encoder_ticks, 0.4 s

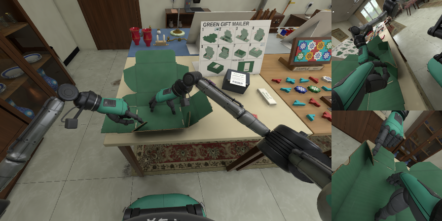R joints 52 26 -50 86 71 -69 -38, 516 -14 816, 1 3 -100, 21 98 3, 93, tips 15 -7 124, 21 101 125, 4 100 126, -12 102 122, -28 101 104. L joints 23 40 -17 111 80 -81 -49, 429 141 851, 2 -13 -99, -16 98 -13, 0, tips 33 -78 95, 28 -111 121, 6 -40 64, -10 -37 59, -22 -37 54. Torso joints 236. Base. Head -3 43. Camera 137 -5 1282, 63 -4 -77, -5 -100 1
2638,2340,1481,3032,2856,1267,1610,93,15,-7,124,21,101,125,4,100,126,-12,102,122,-28,101,104,2313,2505,1849,3314,2956,1130,1488,0,33,-78,95,28,-111,121,6,-40,64,-10,-37,59,-22,-37,54,236,0,0,2048,2014,2538

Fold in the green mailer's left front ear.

2638,2333,1472,3014,2851,1266,1607,96,16,-8,124,21,101,125,3,109,125,-12,102,122,-28,101,104,2302,2505,1848,3326,2950,1138,1494,0,33,-78,95,29,-111,120,6,-40,64,-10,-38,59,-22,-37,55,235,0,0,2048,2016,2539
